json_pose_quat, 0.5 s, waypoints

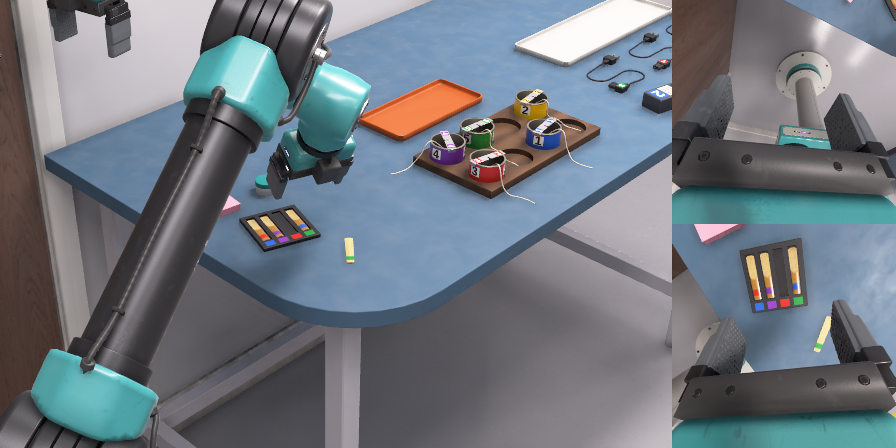R 718 1 121, 25 44 -87, 87 -49 0, 86. L 620 307 302, 0 0 -100, 0 -100 0, 94. Camera -454 -813 943, 71 46 -53, 55 -84 1
{"right": {"position": [0.718, 0.001, 0.121], "rotation": [0.130, -0.833, -0.488, -0.224], "gripper": 0.086}, "left": {"position": [0.620, 0.307, 0.302], "rotation": [0.000, 1.000, 0.000, 0.000], "gripper": 0.094}}

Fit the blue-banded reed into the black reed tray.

{"right": {"position": [0.703, -0.013, 0.137], "gripper": 0.094}}
